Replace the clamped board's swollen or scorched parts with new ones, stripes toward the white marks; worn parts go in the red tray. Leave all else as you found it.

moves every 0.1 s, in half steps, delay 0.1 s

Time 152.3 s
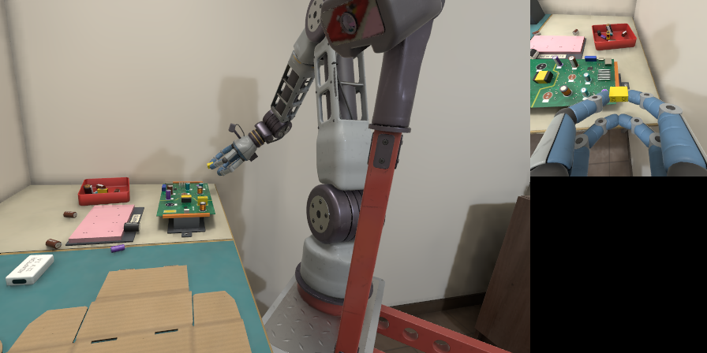C515 R462560480425565487477493597020t518483647i518519647m482505642r482494643e534455422

R483490440468522470500
R478496420461532461500
R476498412458538455500
R478498411458540453500
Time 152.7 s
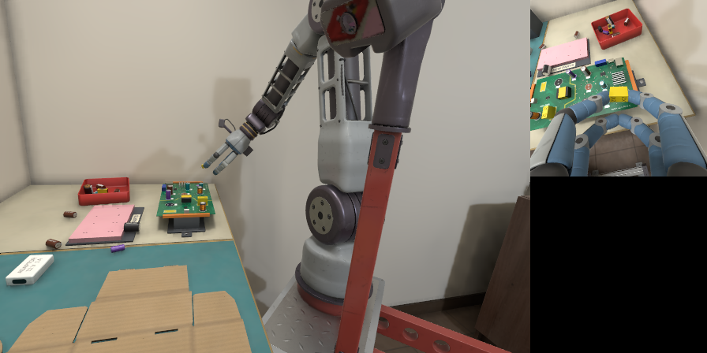C515 R459558469437576483494517598020t518483647i518519647m482505642r482494643e535453412

R476498412460540452500
R476498412466544450500
R476500412471546450500
R475498410471546450500
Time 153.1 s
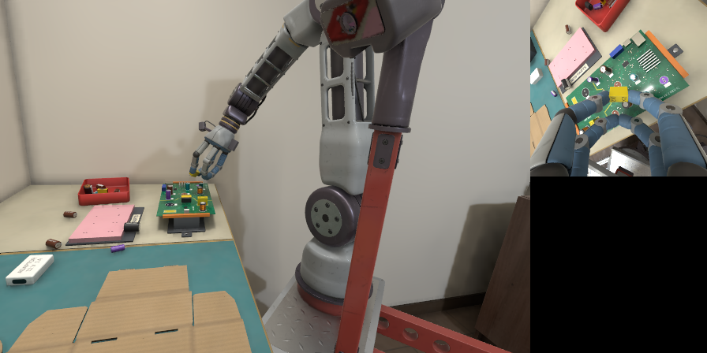C515 R455558450460588476532538587020t518483647i518519647m482505642r482494643e534452405

R475500410473548446500
R474500409478550443500
R474500409483550443500
R474500413486548445500
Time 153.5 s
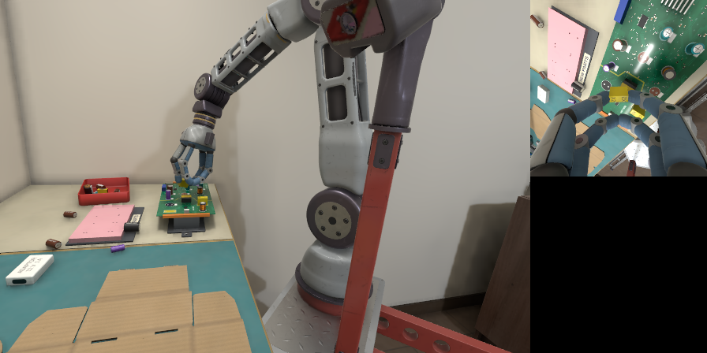C515 R450558430486594469572531562020t518483647i518519647m482505642r482494643e528452403

R479500424491542452500
R483500440494534462500
R490506459496524474500
R495514480497512488500
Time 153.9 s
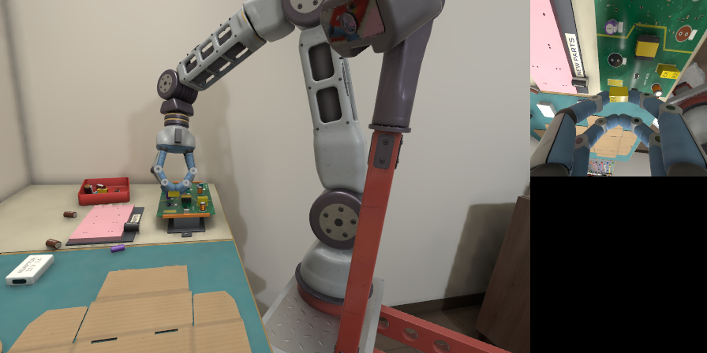C515 R446558413509593464594505535020t518483647i518519647m482505642r482494643e518455403

R498516492497506495500
R499510498499502498500
hold
hold
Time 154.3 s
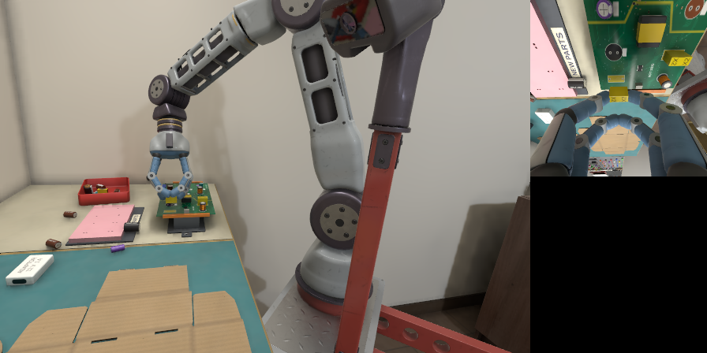C515 R446560411512592462596499529020t518483647i518519647m482505642r482494643e515456404

hold
hold
R497508502504502502500
R493516504506502506500
R495518503506502506500
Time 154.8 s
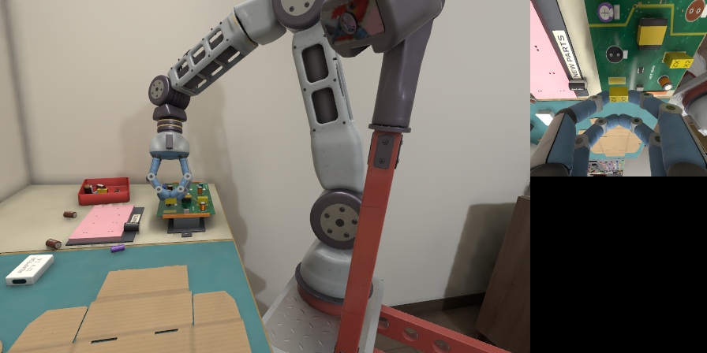C515 R445561411511593464596500528020t518483647i518519647m482505642r482494643e515455404

R498518504
R500514500
R501508497
hold
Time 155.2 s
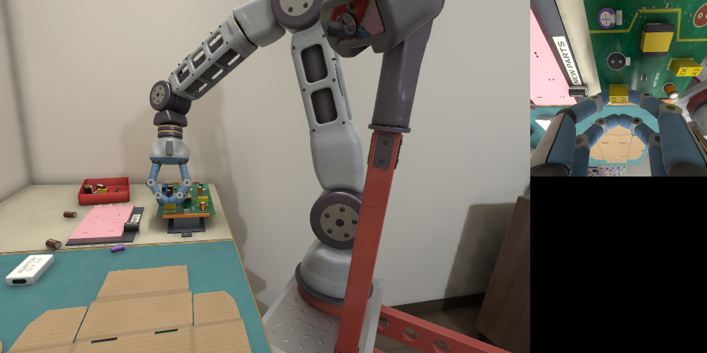C515 R445565411509593465596501528020t518483647i518519647m482505642r482494643e514456404

R500502500
hold
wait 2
R501502497
R501504497
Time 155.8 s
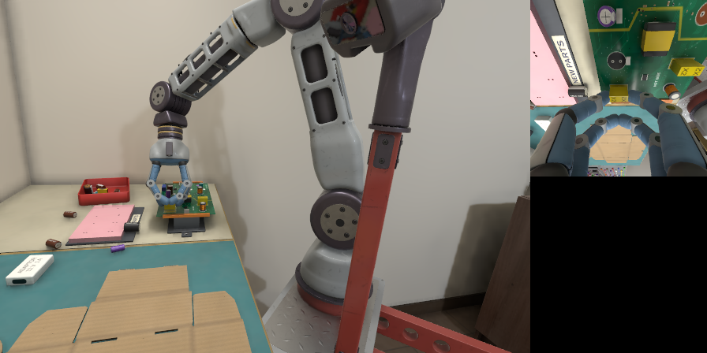C515 R445565411509593465596501528020t518483647i518519647m482505642r482494643e514456404

R501504497
R501504497
R502504499
R500504500
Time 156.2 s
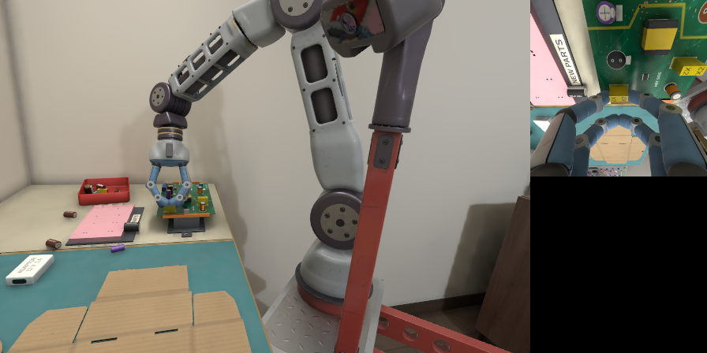C515 R445566410509593465596501528020t518483647i518519647m482505642r482494643e514456404

hold
hold
hold
R500506500t500526487i501463480m500478487r500522486
R500510500t500529485i501459476m500474483r500526483
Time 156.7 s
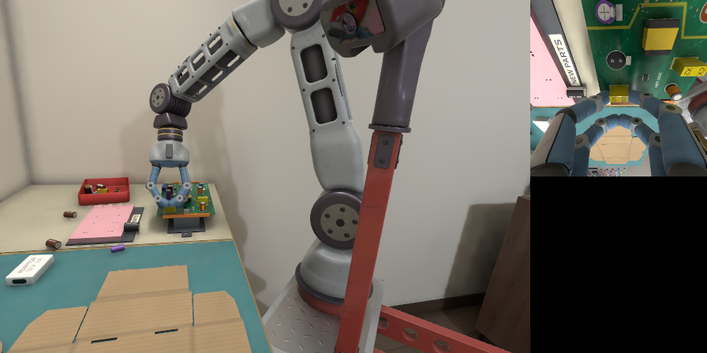C515 R445566410509593465596501528020t518483647i518519647m482505642r482494643e514456404

R501512497i501459475r500527482
R501514497t500529485i501458476m500474483
R501516497i501459476
R501518497
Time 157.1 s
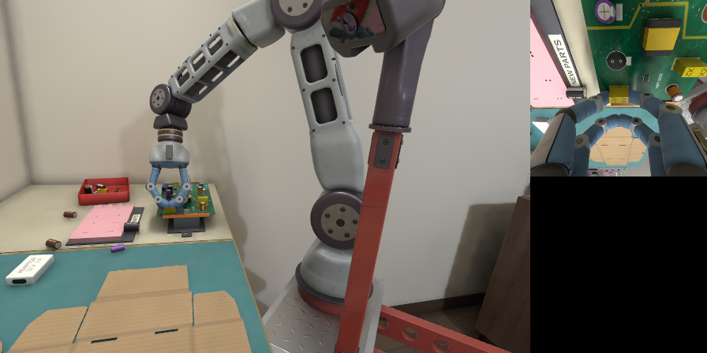C515 R445567410508594466596502528019t518483646i518518646m482505642r482495642e514456404

hold
hold
hold
R502520496
R502522496
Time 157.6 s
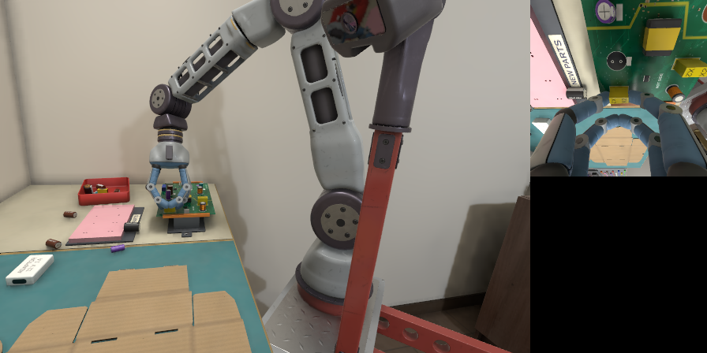C515 R445567410508594466596502527019t517483646i518518646m482505642r482495642e514456404

hold
hold
hold
R502508499
R501498502
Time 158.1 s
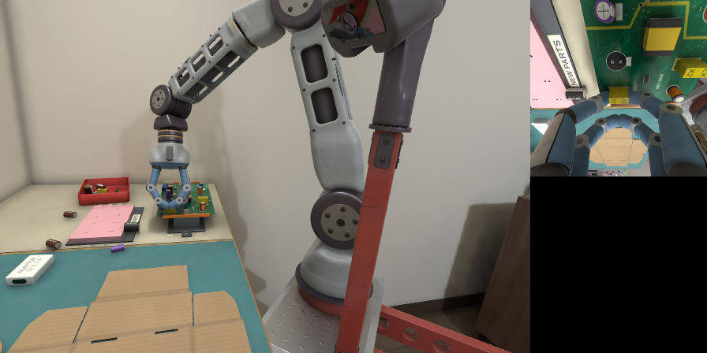C515 R445567410508594466596502527019t517483646i518518645m482505642r482495642e514456404

R500498500
hold
R500500500
hold
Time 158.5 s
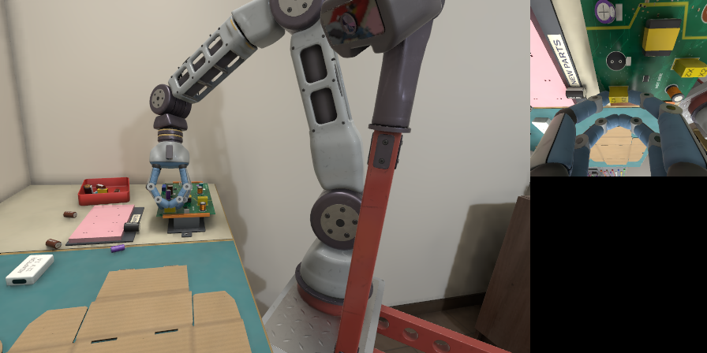C515 R445567410509593466596501528019t518483646i518518646m482505642r482495642e514456404

hold
R500498500
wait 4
Rt500516494i500477491m500486493r500514493
Rt500499500i500499500m500499500r500501500
Ri500501500m500501500r500499500
hold
Rt500500499m500500499r500500499
Ri500500499m500500499r500500499
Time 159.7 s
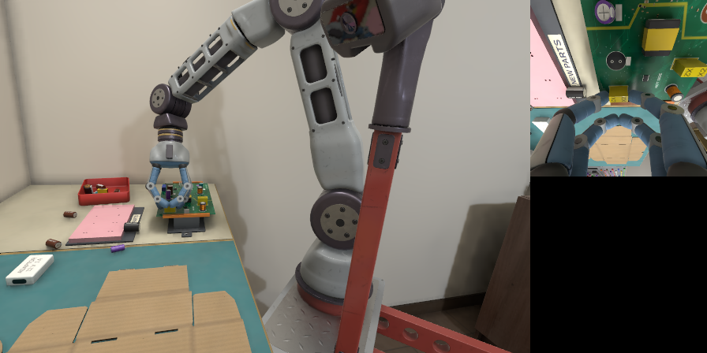C515 R445567411509593465596501528024t518481647i518521646m482507643r482493643e514456404

Rt500496499i500504499m500505500r500496500
Rt500493500i500507500m500513502r500488502
Rm500514503r500486503
Rt500498500i500503500m500512503r500488503
R500490500i500500501m500508502r500492502
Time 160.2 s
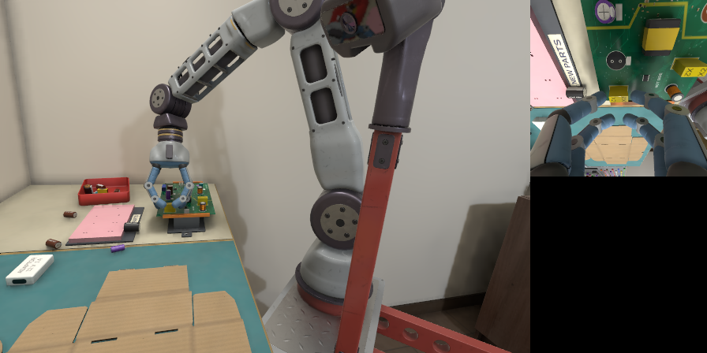C515 R445567410509593465596501528035t518475646i518526646m482516644r482484644e514456404

R500472500i500498500
R500464500m500503501
R500468500i500498500
R491480501500496500500
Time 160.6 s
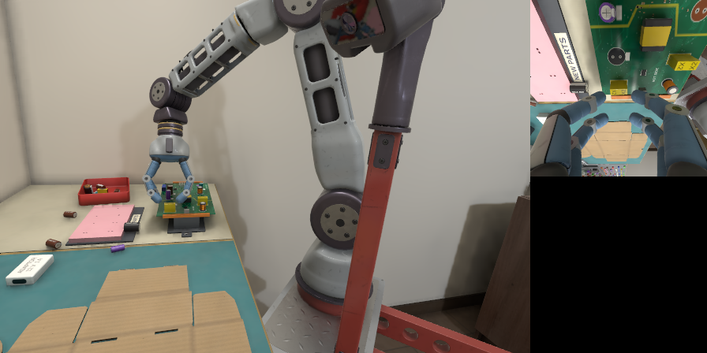C515 R445562410509593465596501527034t518475646i518525646m482524646r482476646e516455403

R478488501503488501500
R455494503504474502500t501499500m500499500
R429496505505460504500t501506499i500491498m500490498r500509498
R403500508506446503500t500500501i500499500m500499500r500500501
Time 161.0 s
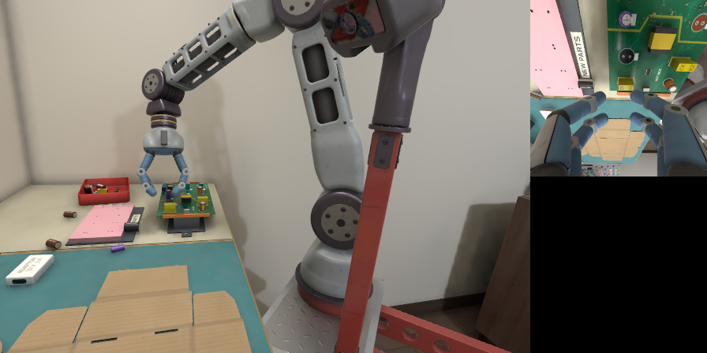C515 R440558411511594468593502537033t518475646i518524646m482524646r482476646e513456403

R382502509506434503500t500503500i500495499m500495499r500504499
R372502508505428501500t500509497i500487496m500487496r500513496
R368502508503426498500t500501501i500502501m500502501r500499501
R372500508500428496500t500499501i500502501m500502501r500498501
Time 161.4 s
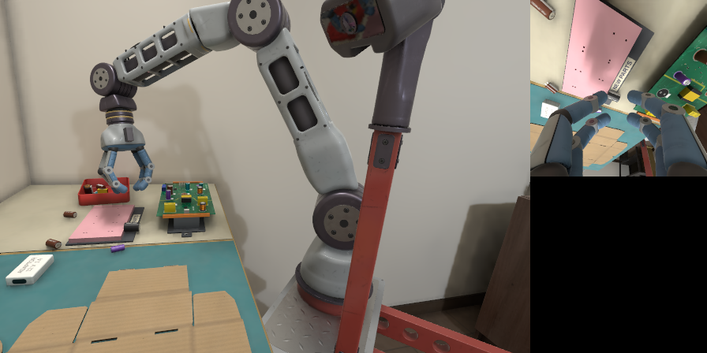C515 R417559413522595480567501574023t518479646i518518645m482518645r482482645e490467405

R380500508499432494500i500508503m500508503r500492503
R396502508499440494500t500499500i500503501m500504501
R412510508496450493500
R436524505496464493500
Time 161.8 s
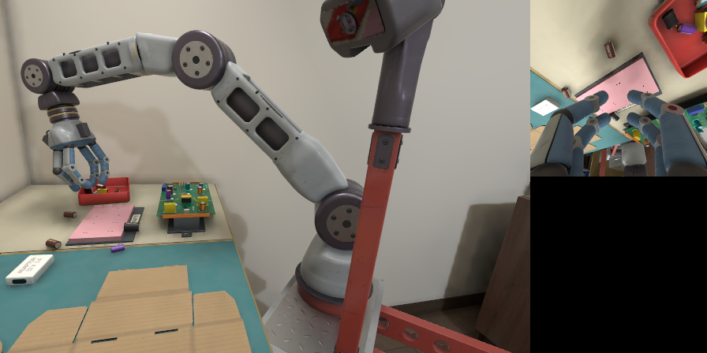C515 R392559415533594493524499597026t518479647i518521647m482520647r482479647e465489404

R460544503498478497500
R480548502499488498500
R491542501
R497528499
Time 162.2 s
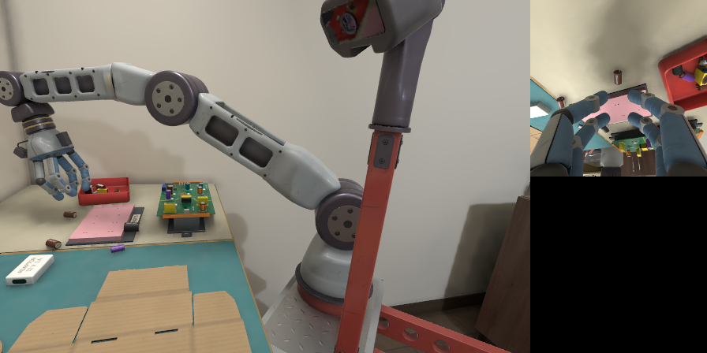C515 R383566416537593498504500600026t518479646i518521647m482521647r482479647e453505404

R500512500
hold
hold
hold
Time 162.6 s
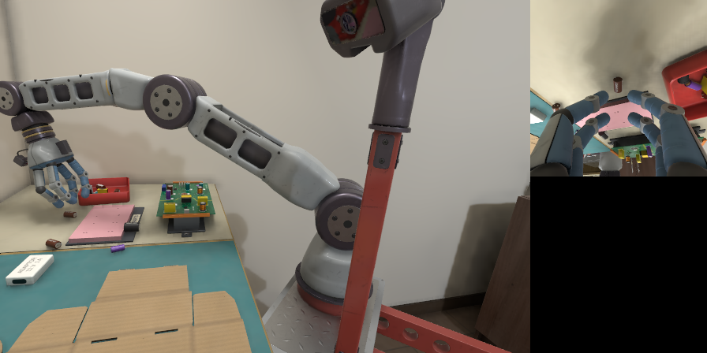C515 R382570416537593498504500600026t518479646i518521647m482521647r482479647e453507404

hold
R502518499
R502536499
R502540499
R499532498
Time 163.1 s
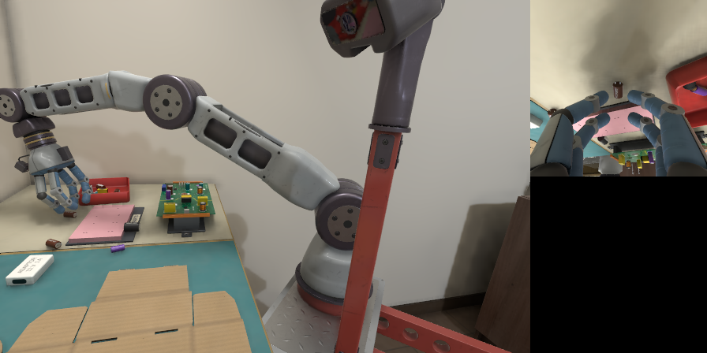C515 R383575416537593498504500600026t518479646i518521647m482521647r482479647e453507404

R500520500
R500508500
hold
Rt500501500i500499500m500498500r500502500
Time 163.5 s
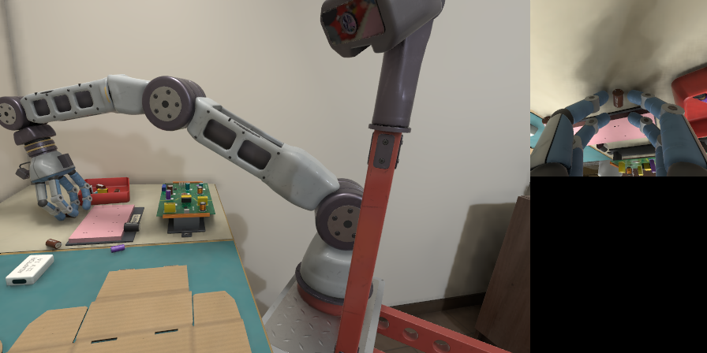C515 R383578416537593498504500600025t518479646i518520646m482521647r482479647e452507404

Rt500504500i500496500m500495500r500505500
hold
Rt500504500i500495500m500495500r500506500
Rt500504500i500495500m500495500r500506500
Rt500504500i500495500m500495500r500506500
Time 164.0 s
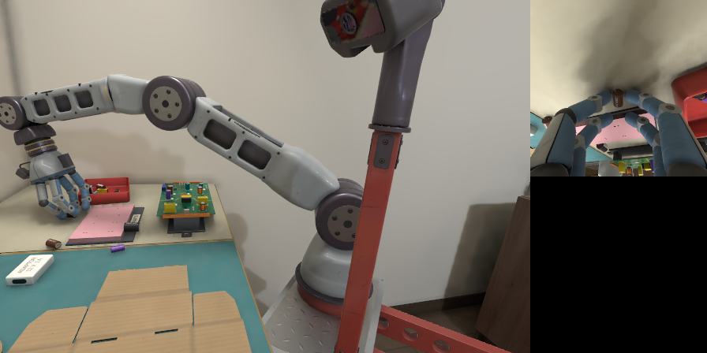C515 R383578416537593498504500600018t518483646i518517647m482516647r482484647e452507404

Rt500504500i500495500m500495500r500505500
Rt500504500i500495500m500496500
Rt500501500i500497499m500498499r500503499
Rt500504498i500491497m500494497r500507497
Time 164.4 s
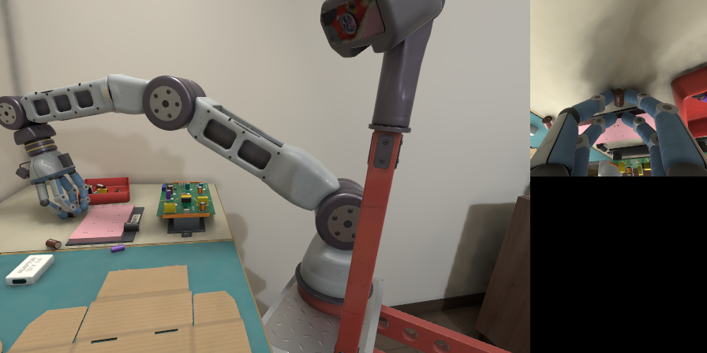C515 R383578416537593499504500600013t518487647i518515647m482511647r482490647e452507404

Rt500505498i500490496m500493497r500508497
Rt500507497i500490496m500493497r500508497
Rt500504498i500493497m500498499r500502499
Rt500504499i500494499m500499500
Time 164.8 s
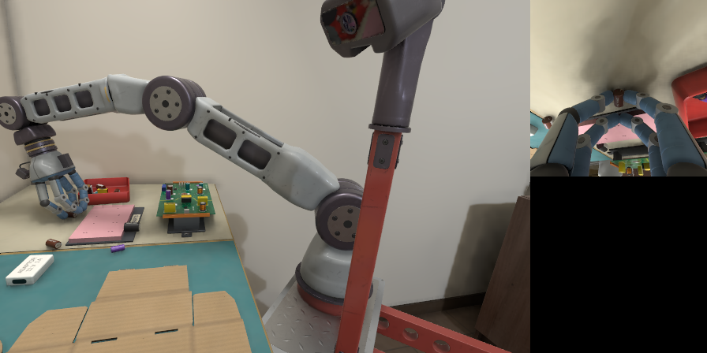C515 R383578416537593498504500600011t518487646i518514646m482507645r482494645e452507404

Rr500501500
R500498500
R500480500i500494498
R500458500
R501432502
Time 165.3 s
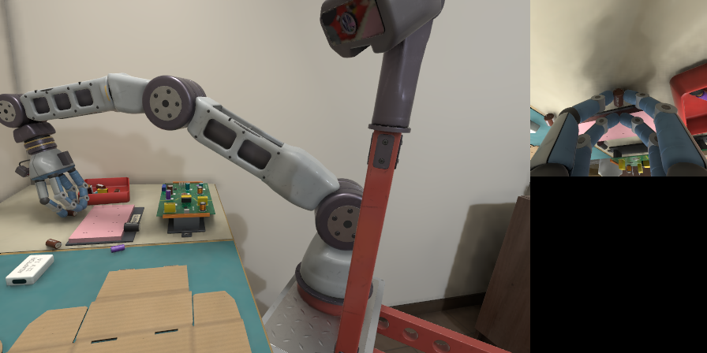C515 R383575415537593498504500600011t518487647i518514647m482508645r482494646e452507404

R505420504
R519430517500498500500
R535454533500494500500
R560476555500492500500
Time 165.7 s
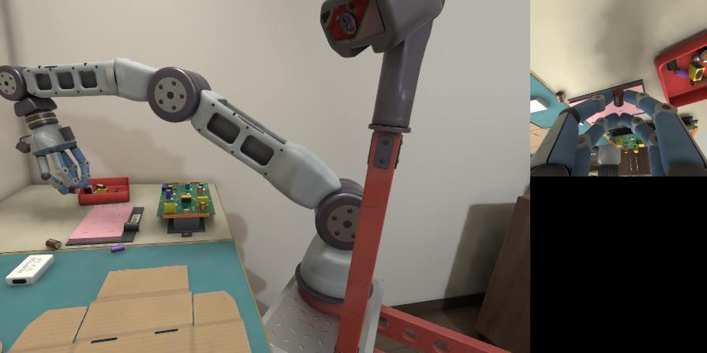C515 R385561418537593499503500600011t518487647i518514647m482508645r482494646e455503405

R580492573500490500500
R592498583500488500500
R595500583500486500500
R596500585500486500500t500505498m500497499r500502499
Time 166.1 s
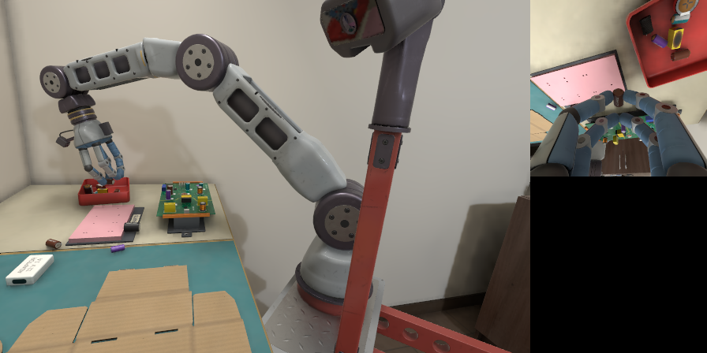C515 R402559433537593502495500600011t518487647i518514647m482508645r482494646e468486410

R595500586500488500500i500493497r500503498
R595500586500488500500t500506497i500492497m500496498r500504498
R595498586502486499500t500507497i500491497m500494498r500505498
R594500584502486499500
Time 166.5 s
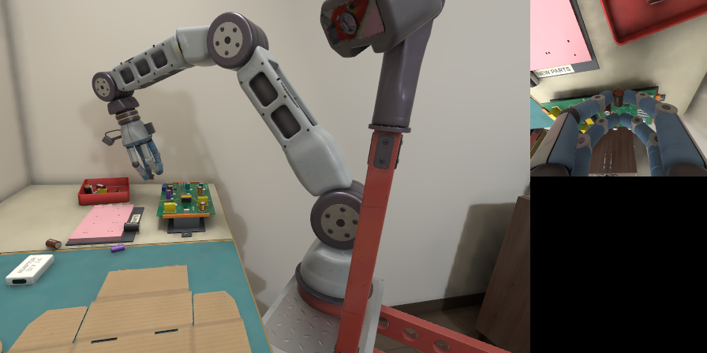C515 R423559452537593505486501599011t518487647i518514647m482507645r482494645e483474415

R592500583502488499500m500495498
R589500580502488499500t500506498i500492497m500497499r500504499
R582500572500488500500t500507498i500491497m500496498r500505498
R566504557499492498500m500495498
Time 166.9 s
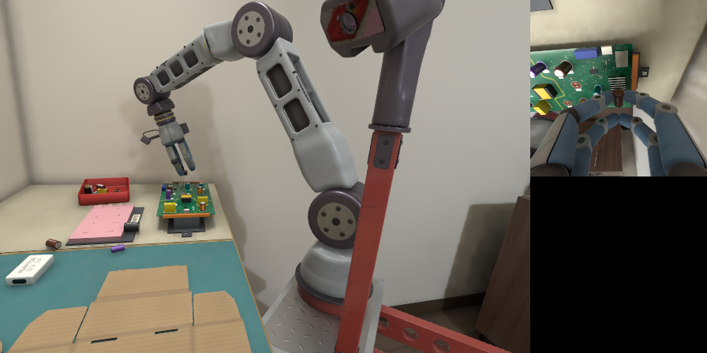C515 R442559470536593509476500597011t518487647i518514647m482507645r482494645e495467420

R548510542501494497500t500505498i500493497m500498499r500503498
R526520524502496499500t500504498r500502499
R511522510
R502516503i500494498
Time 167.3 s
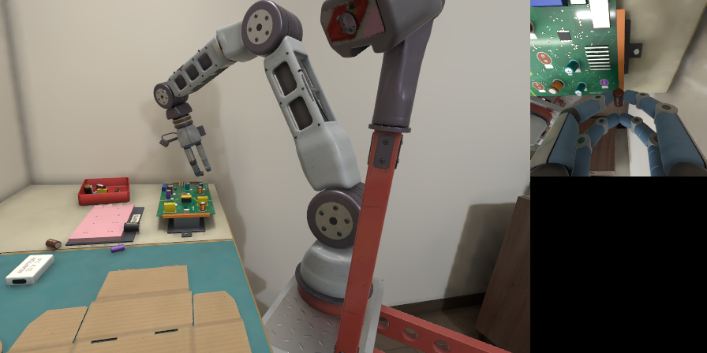C515 R451562477536593510472500596011t518487647i518514647m482507645r482494645e500465422

Rt500505498
hold
R499500498
hold
hold
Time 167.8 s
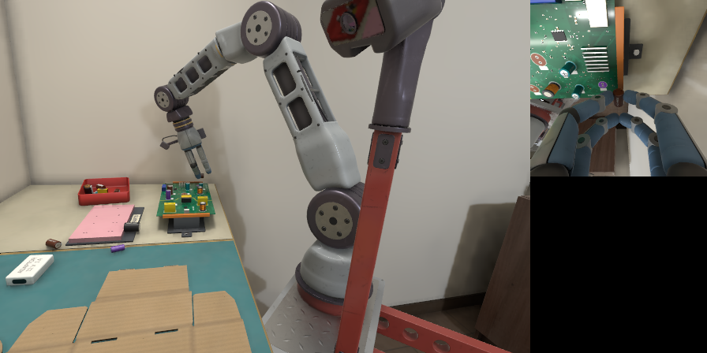C515 R451563477536593511472500596011t518487647i518514647m482507645r482494645e500466423

hold
R497510502501500495500
R495518503502498492500
R495520503
R498512501501500497500
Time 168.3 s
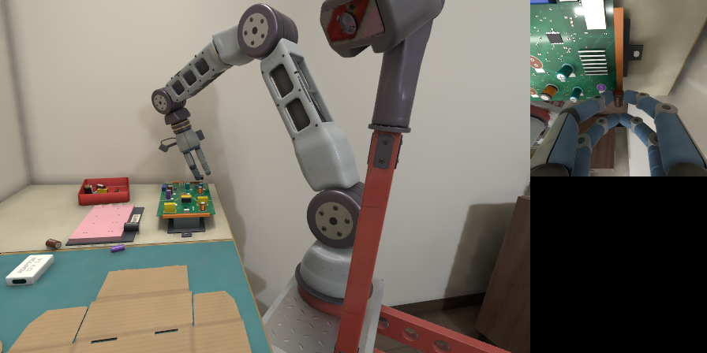C515 R450565478539591511472500596011t518487647i518514647m482507645r482494645e497467423

R500510500
hold
R500502500
hold
Rt500504499i500495498
R500502500499500503500t500501500i500498500m500499500r500501500
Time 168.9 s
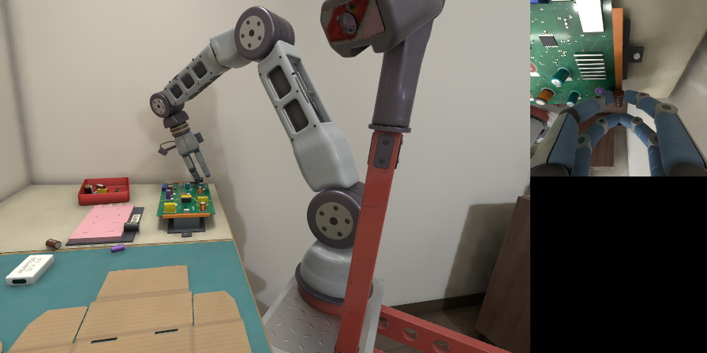C515 R450567478540591512472500596011t518487646i518514647m482507645r482494645e496468424

R500502500499500505500t500499500i500501500m500501500r500499500
R502502499498500508500
R502502499498500508500t500499500i500501500m500501500r500499500
R503502501497500506500t500499500i500501500m500502500r500499500
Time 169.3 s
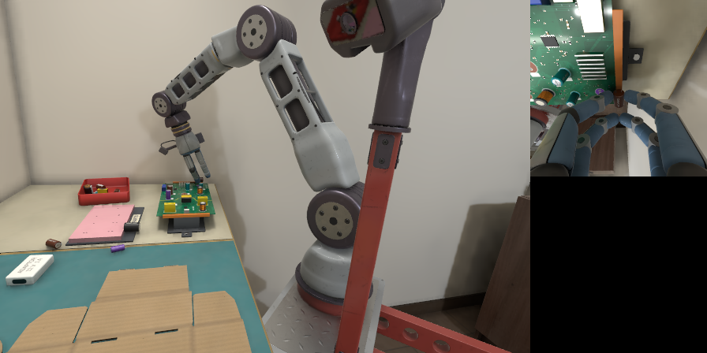C515 R450567478537592511472500596014t518486647i518516647m482508645r482493646e498467424

R501502502498500508500r500499500
R503500501496500514500t500496500i500504500m500505500r500495500
R507500500493500523500t500494500i500505500m500510501r500489501
R511504503488500539500t500495500r500489501
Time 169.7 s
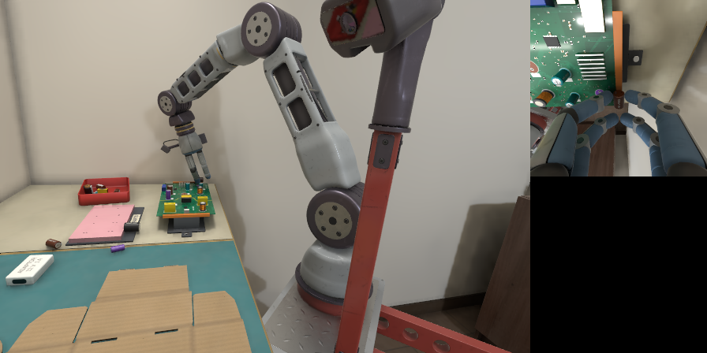C515 R450567478531595509472500596017t518484647i518517647m482510645r482492646e501466423

R515508503485500553500i500502500m500507501r500491501
R515508503482500564500i500500499
R513510502479500568500m500502500
R511510503480502569500
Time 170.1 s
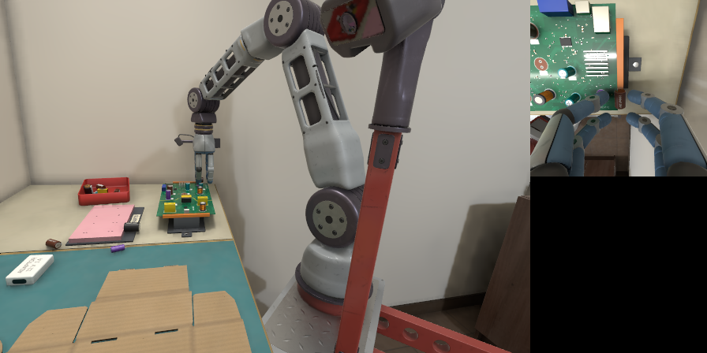C515 R452569478496600498471500596025t518479647i518521647m482519646r482481647e514460422

R509514504479502568500
R506516503481500567500
R504518502481500567500
R504514502481502567500r500499500
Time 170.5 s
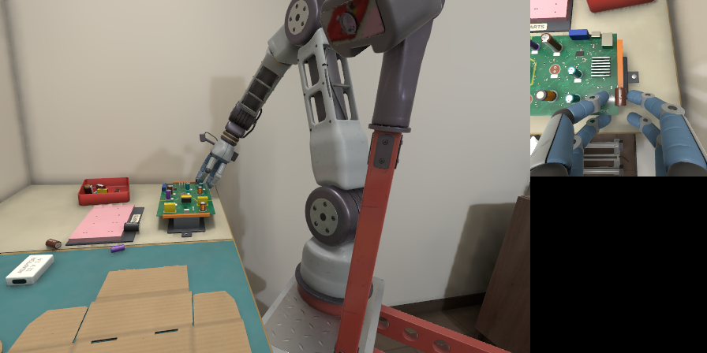C515 R453571478450585484472501596025t518479647i518520646m482520646r482480646e524458426

R502514503483502566500r500499500
R499512503486500559500
R499510503486500552500
R499506503491500536500
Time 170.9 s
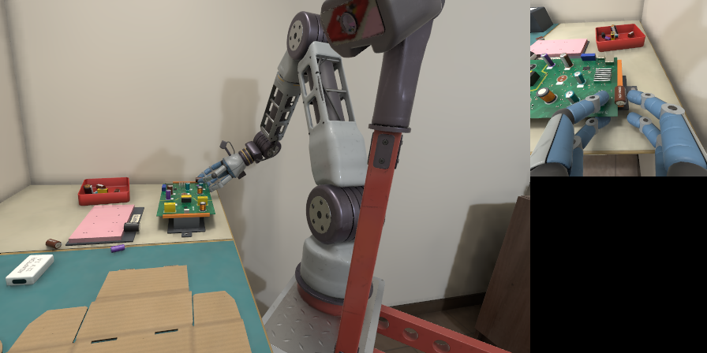C515 R453574478418552476472500596025t518479647i518520646m482520646r482479646e526465441

hold
hold
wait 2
R502502499
R503504501t500502500i500499500m500499500r500501500
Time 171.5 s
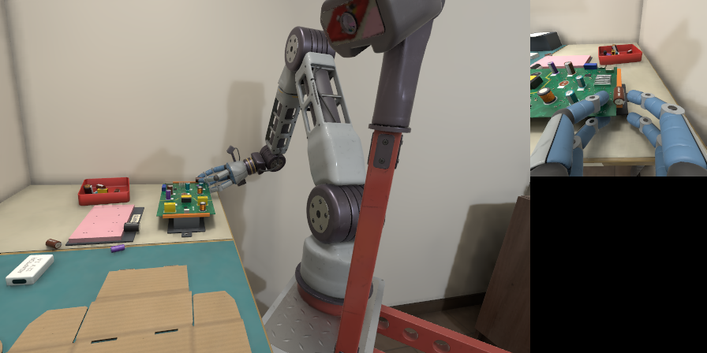C515 R453574478411537474472500596025t518479647i518520646m482520646r482479646e525469449

Rt500505500i500496500m500495500r500505500
Rt500505500
Rt500505500i500496500m500495500r500505500
Rt500505500i500496500m500495500r500505500
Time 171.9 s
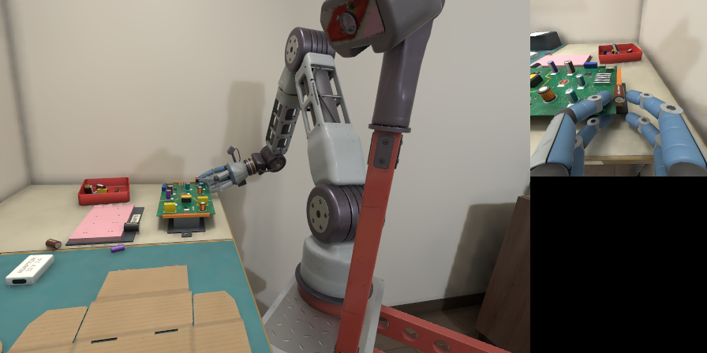C515 R453575478411538474472500596018t518483647i518518646m482517646r482482647e525469449

Rt500505500i500496500m500495500r500505500
Rt500502500i500495500m500495500r500505500
Rt500503499i500496499m500498499r500503499
Rt500506497i500491496m500494497r500506497
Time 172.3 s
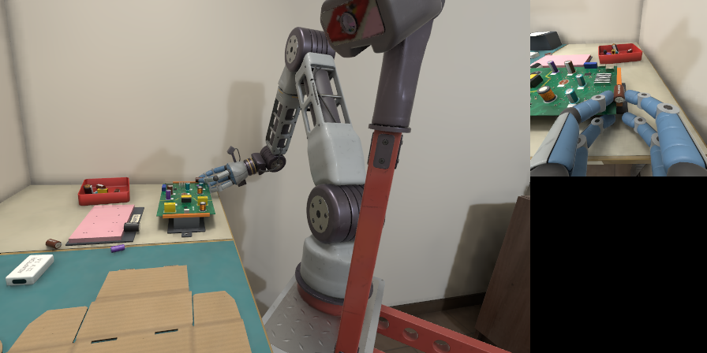C515 R453575478411538474472500596013t518487647i518516647m482512647r482488647e525469449

Rt500508496i500490495m500493496r500507496
Rt500509497i500489496m500492497r500507497
hold
Rm500496499
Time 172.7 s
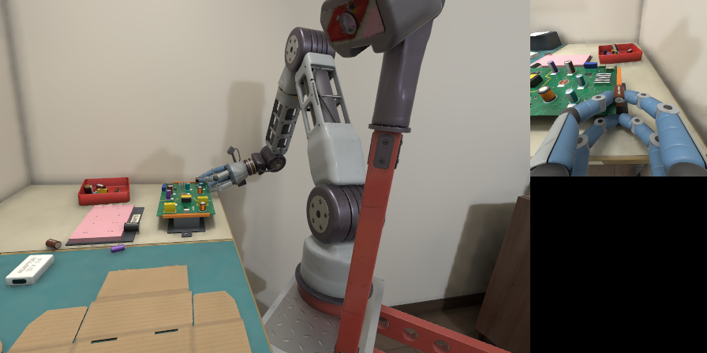C515 R453575478411538474472500596011t518488647i518515646m482506644r482493644e525469449

hold
hold
R514492504t500512495i500482493m500491496r500510496
R528482509t500517492i500474488m500483491r500517491
R536478509503500494500t500517491i500474487r500517491
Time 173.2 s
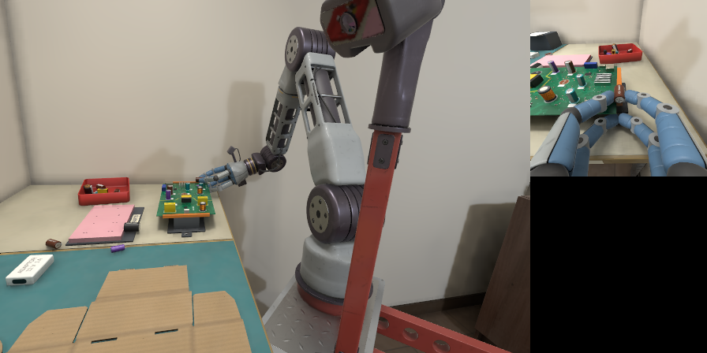C515 R454574479411538474472500596011t518488647i518515647m482506644r482493644e526469449

R533476509510502485500t500518491i500474487m500482491r500518491
R525468504516504472500
R518460503522506462500m500483491r500517491
R510456501520506467500
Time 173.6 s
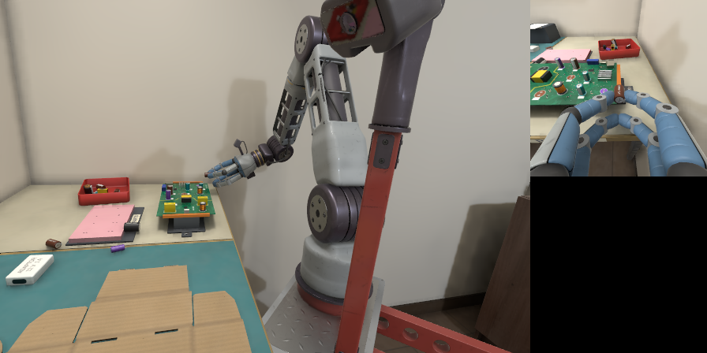C515 R461569481415549478473497596009t518489647i518514646m482505644r482495644e531463440

R505456501513506479500
R502464499
R500472496499502494500
R499480487489506485500
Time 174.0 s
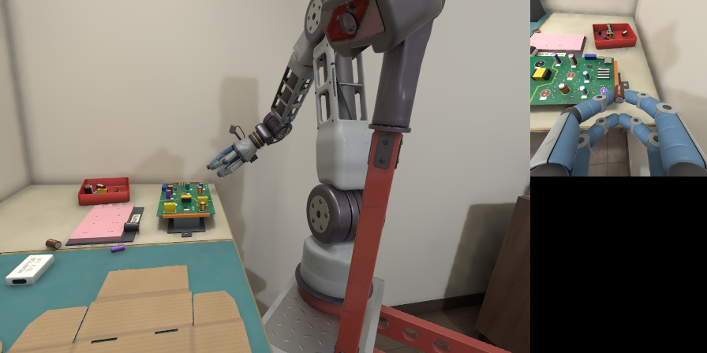C515 R463560481424564487476491597009t518489647i518514646m482505644r482495644e534456424

R498482473480514477500
R495488456470524464500
R494496446464532454500
R492498440462536448500
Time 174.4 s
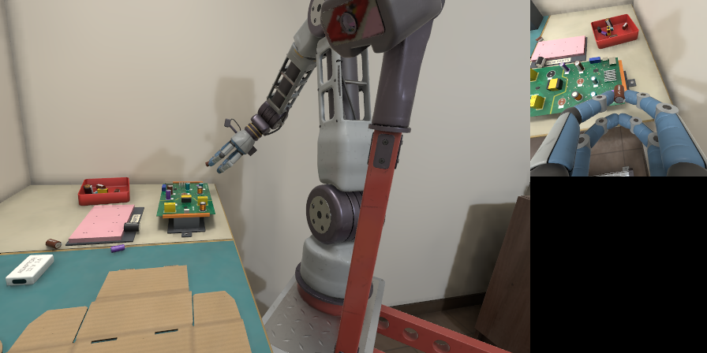C515 R462557476434574485486508599009t518489647i518514646m482505644r482495644e535454416

R495498440464540447500
R495498440467542448500
R495498440470544446500
R493500437475546441500
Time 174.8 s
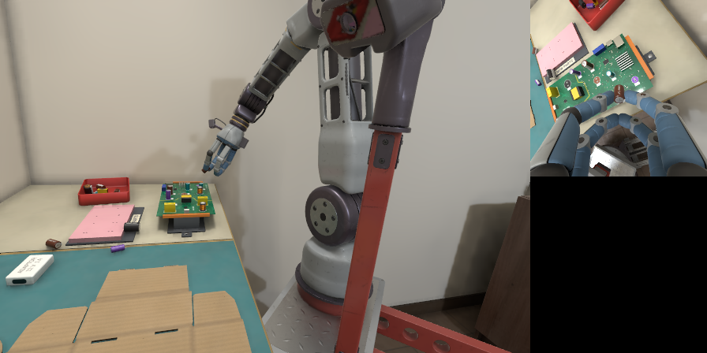C515 R462557463460589479521531593009t518489647i518514646m482505644r482495644e533452409

R493500437478548439500
R493500437482550438500
R493500437487550438500
R492500442493546444500
